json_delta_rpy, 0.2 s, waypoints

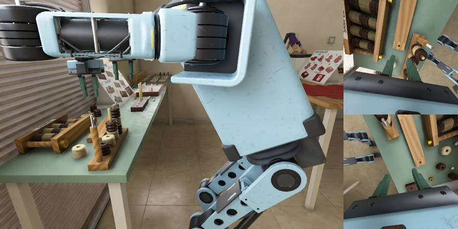R 481 -111 1002, -2 9 -100, 99 14 0, 60. L 502 94 971, 1 0 -100, -95 -31 -1, 32. Base. Camera -5 670 1109, 30 -90 -32, -95 -30 -5

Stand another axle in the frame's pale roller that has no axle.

{"right": {"position": {"x": 17.0, "y": -60.0, "z": 20.0}, "rotation": {"roll": 2.0, "pitch": 0.3, "yaw": -3.5}}, "left": {"position": {"x": -23.6, "y": -54.6, "z": 2.0}, "rotation": {"roll": -0.1, "pitch": 0.2, "yaw": 0.0}}, "base": {"forward": 0.0, "left": -0.2, "turn_left": 0.0}}
